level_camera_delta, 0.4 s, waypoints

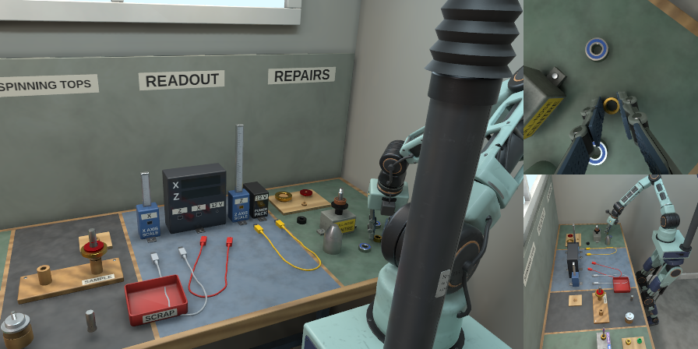R 354 594 1042, 7 94 35, 98 0 -18, 23. Base. Camera 621, 1 38 93, 100 -3 0

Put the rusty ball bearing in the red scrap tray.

R500500499500500500517 B500500500
